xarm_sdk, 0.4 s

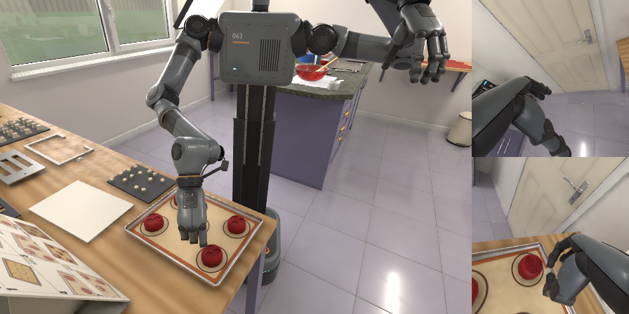R 677 -82 65, -1 1 -100, 97 23 0, 2, tips 17 32 107, 25 56 109, 6 45 64, -14 43 57. L 440 358 445, 0 -1 -100, -97 -24 0, 96, tips 17 13 122, 29 -106 123, 6 -107 125, -18 -107 121. Base. Camera 1081 56 572, -84 -11 -53, -14 99 2
right.set_servo_cartesian([677.1, -81.9, 65.4, -179.8, -0.4, 103.2])
right.set_gripper_position(14)
right.move_thumb(16.6, 32.1, 107.4)
right.move_index(24.7, 55.6, 109.1)
right.move_middle(5.6, 44.8, 63.9)
right.move_ring(-13.5, 42.6, 57.0)
left.set_servo_cartesian([439.9, 357.8, 445.4, 179.8, -0.8, -75.9])
left.set_gripper_position(850)
left.move_thumb(16.9, 12.7, 122.0)
left.move_index(29.1, -106.0, 123.5)
left.move_middle(5.6, -106.9, 124.6)
left.move_ring(-18.0, -107.0, 121.0)
base.move(0.0, 0.0, 0.0)

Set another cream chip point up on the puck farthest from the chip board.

right.set_servo_cartesian([701.3, -62.1, 50.9, -180.4, -0.6, 105.2])
right.set_gripper_position(2)
right.move_thumb(18.1, 39.0, 104.5)
right.move_index(23.7, 48.8, 105.2)
right.move_middle(5.6, 44.9, 63.9)
right.move_ring(-13.3, 41.8, 57.4)
left.set_servo_cartesian([439.8, 357.6, 445.3, 179.7, -0.9, -75.9])
base.move(0.1, 0.0, 0.0)
